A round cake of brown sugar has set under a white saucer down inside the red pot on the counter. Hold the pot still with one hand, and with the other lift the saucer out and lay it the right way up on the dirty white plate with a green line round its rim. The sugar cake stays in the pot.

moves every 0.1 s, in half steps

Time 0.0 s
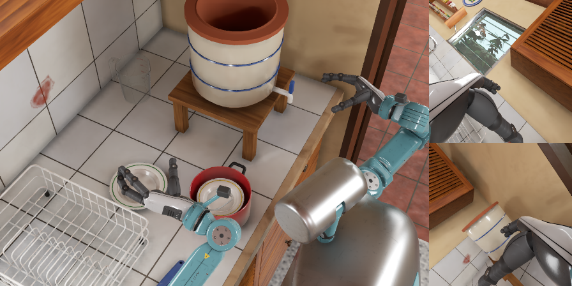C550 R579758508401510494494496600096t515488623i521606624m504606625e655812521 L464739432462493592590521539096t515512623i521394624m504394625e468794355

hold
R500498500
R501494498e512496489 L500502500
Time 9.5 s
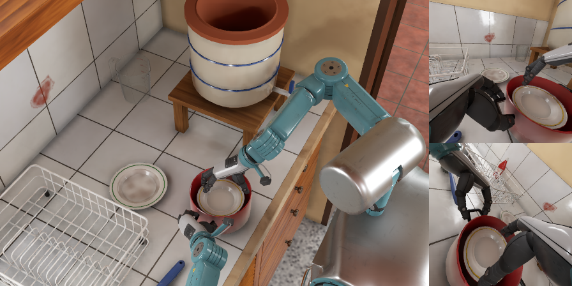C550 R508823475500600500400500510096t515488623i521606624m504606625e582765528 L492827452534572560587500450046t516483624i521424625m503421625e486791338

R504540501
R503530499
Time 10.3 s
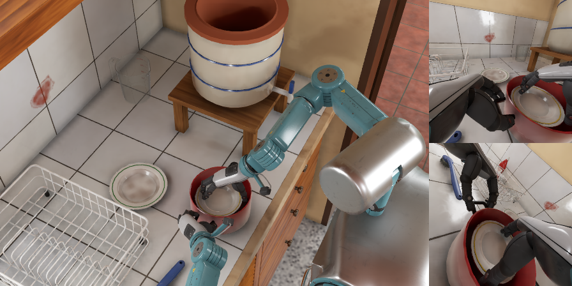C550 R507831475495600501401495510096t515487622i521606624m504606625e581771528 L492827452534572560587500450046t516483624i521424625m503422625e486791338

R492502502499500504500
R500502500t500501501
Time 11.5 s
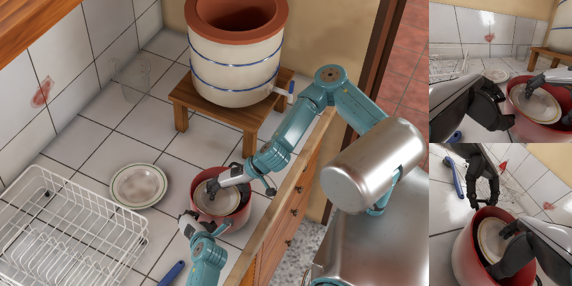C550 R511832475493600501401493509076t515503624i521594626m504595625e584771529 L492827452534572560587500450046t516483624i521424625m503422625e486791338

R511502498t500513500i500489500m500488500
R510502499t500514500i500489500m500488500
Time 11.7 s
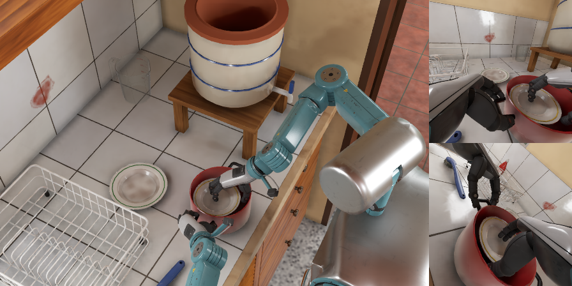C550 R512832475493600501401493509061t515511624i521586626m504587625e585771529 L492827452534572560587500450046t516483624i521424625m503422625e486791338

R509502501t500513500i500489500m500488500
R507502500t500510500i500489500m500488500
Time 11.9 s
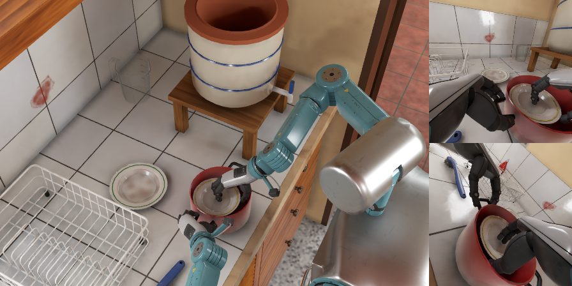C550 R513832475493600501401493509047t515518624i521580626m504580625e585772529 L492827452534572560587500450046t516483624i521424625m503422625e486791338

R507502500t500496500i500488500m500488500
R506502499i500487500m500488500
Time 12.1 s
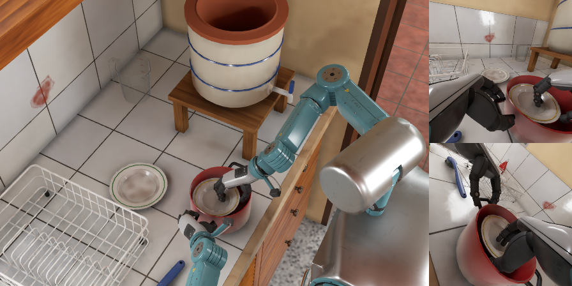C550 R513832475493600501401493510038t515519625i521572626m504572625e586772530 L492827452534572560587500450046t516483624i521424625m503422625e486791338

R506502499t500501500i500498500m500499500
R508502498t500513498i500495498m500499499 L500502500
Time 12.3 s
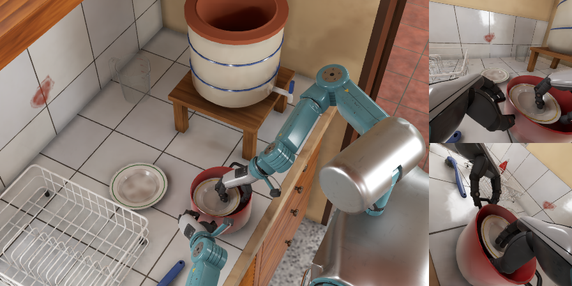C550 R514832475494600501401493510035t515520625i521569626m504570625e586772530 L492827452535572560587500450045t516484624i521424625m503422625e486791338

Rt501524495i500490497m500496498
Rt502526492i499485495m500492497
